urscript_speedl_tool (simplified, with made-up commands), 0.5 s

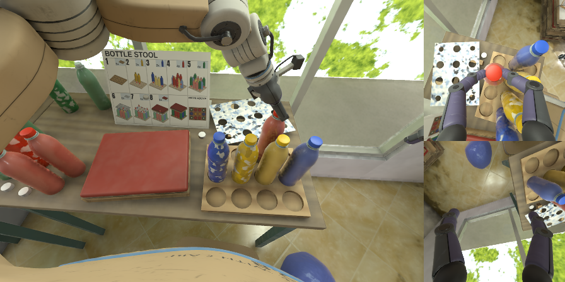R 446 262 170, 7 99 13, -90 0 44, 126, tips 0 -74 146, 0 74 147. L 182 337 354, 54 83 13, 24 0 -97, 25, tips 0 20 146, 0 -21 146. Base. Head 9 53. Camera 1389, 0 80 60, 100 0 0

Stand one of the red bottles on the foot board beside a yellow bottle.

right: speedl(in_tool([0.001, -0.001, -0.001, 0.00, 0.00, 0.00]), a=5)
right: rq_move(0)
right: set_thumb([0.000, 0.000, 0.000])
right: set_index([0.000, 0.000, 0.000])
left: speedl(in_tool([-0.018, 0.002, 0.025, 0.00, 0.00, 0.00]), a=5)
left: rq_move(235)
left: set_thumb([0.000, 0.000, 0.000])
left: set_index([0.000, 0.000, 0.000])
set_base([0.000, 0.000, 0.000])
set_head([0.00, 0.00])
